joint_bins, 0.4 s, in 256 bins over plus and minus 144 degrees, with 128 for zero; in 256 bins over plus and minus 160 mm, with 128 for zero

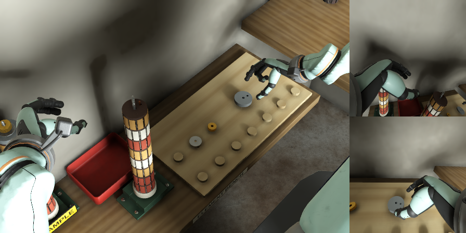R joints 19 72 -55 104 -6 -24 145, 450 -315 61, 27 58 -77, 90 -43 0, 34, tips 12 7 105, 13 71 105, 6 36 62. L joints 27 44 4 126 91 -85 90, 469 180 381, 8 -81 -58, -100 -9 -1, 40, tips 13 -13 104, 18 -65 105, 4 -66 105. Torso joints 268. Base. Camera 32 378 949, 44 -43 -79, -71 -70 -2

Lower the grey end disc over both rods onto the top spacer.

130 123 126 124 127 127 128 109 128 128 128 128 128 128 128 128 128 128 128 128 128 128 128 128 127 128 128 128 128 128 128 128 128 128 127 128 128 128
